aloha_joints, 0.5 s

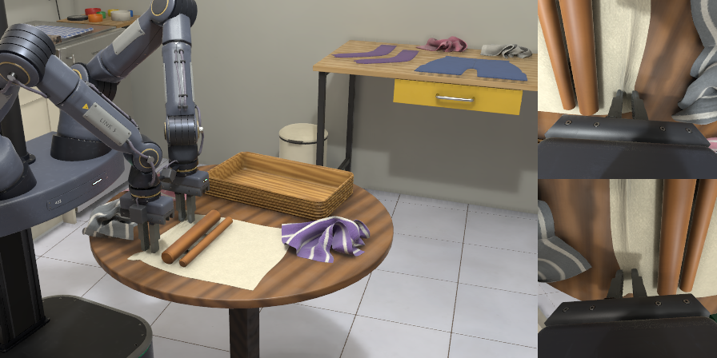R joints -3 53 16 104 -52 42 -37, 445 -84 13, 0 0 -100, 100 7 0, 14. L joints -9 52 8 105 -45 39 -32, 436 78 13, 0 1 -100, -100 -6 0, 15. Torso joints 439. Camera 1275 -1134 731, -42 82 -39, 89 45 0
[-0.164, 0.901, 0.146, 1.830, -0.786, 0.674, -0.567, 0.13, -0.045, 0.917, 0.273, 1.809, -0.899, 0.740, -0.645, 0.13, 0.439]

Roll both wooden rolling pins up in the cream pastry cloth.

[-0.168, 0.902, 0.138, 1.832, -0.791, 0.662, -0.554, 0.07, -0.041, 0.923, 0.272, 1.800, -0.898, 0.743, -0.652, 0.07, 0.439]
